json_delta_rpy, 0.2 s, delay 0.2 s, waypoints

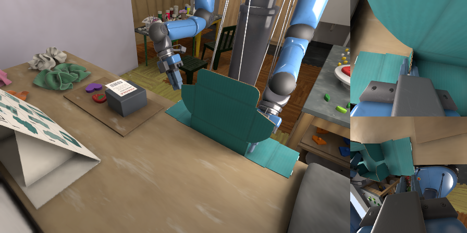R 404 -136 847, 12 51 -85, -7 -85 -52, 16. L 527 214 801, 65 -7 -75, -11 -99 0, 6. Base. Camera 1021 245 1286, -65 -41 -64, -54 84 1

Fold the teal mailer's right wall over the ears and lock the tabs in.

{"right": {"position": {"x": -8.7, "y": -28.0, "z": -72.9}, "rotation": {"roll": 15.2, "pitch": 2.1, "yaw": 1.7}}, "left": {"position": {"x": 0.0, "y": 1.3, "z": -11.5}, "rotation": {"roll": 0.0, "pitch": 0.2, "yaw": 0.2}, "grip": 0.00}, "base": {"forward": -0.1, "left": -0.5, "turn_left": 0.0}}
